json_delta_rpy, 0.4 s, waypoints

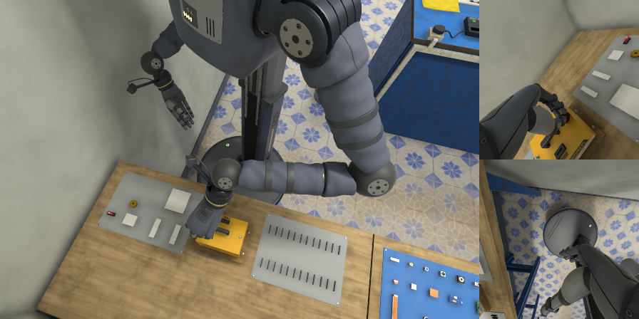R 175 -113 71, 9 92 -37, -8 -36 -93, 96, tips 15 -12 123, 21 106 124, 4 106 125, -13 107 122, -28 104 102. L 389 210 116, 0 0 -100, -100 -8 0, 0, tips 15 -40 124, 24 -55 125, 7 -56 125, -10 -41 60, -21 -40 55. Base. Camera 424 392 847, -31 -30 -90, -68 73 -1

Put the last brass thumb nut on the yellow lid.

{"right": {"position": {"x": 0.0, "y": 0.3, "z": 0.0}, "rotation": {"roll": 0.0, "pitch": 0.1, "yaw": 0.0}}, "left": {"position": {"x": 0.0, "y": 0.2, "z": -0.2}, "rotation": {"roll": -0.2, "pitch": 0.0, "yaw": 0.5}, "grip": 0.25, "thumb": {"thumb_x": 0.4, "thumb_y": 14.5, "thumb_z": 0.9}, "index": {"index_x": 0.2, "index_y": -12.5, "index_z": 0.4}, "middle": {"middle_x": 0.0, "middle_y": -11.6, "middle_z": -0.1}, "ring": {"ring_x": 0.0, "ring_y": 0.3, "ring_z": 5.1}, "little": {"little_x": 0.0, "little_y": 0.5, "little_z": 4.8}}, "base": {"forward": 0.2, "left": 0.0, "turn_left": 0.0}}
